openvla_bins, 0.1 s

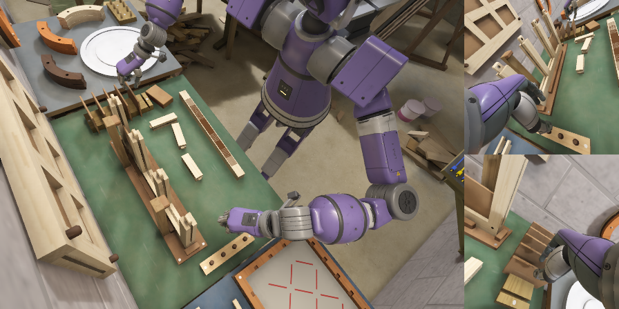R -394 -267 1015, -21 53 82, -83 35 -44, 9, tips 15 30 125, 15 65 125, 6 43 74, -10 40 66. L 16 206 754, -15 50 86, 96 29 0, 46, tips 15 -16 125, 23 -77 126, 7 -77 125, -10 -40 66. Base. Camera 927, 15 -50 -85

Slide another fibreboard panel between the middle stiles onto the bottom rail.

127 131 133 128 128 128 23 128 128 128 128 128 128 128 128 128 128 128 128 128 128 128 128 128 128 123 128 128 128 128 128 128 128 128 128 128 128 128 128 128 128
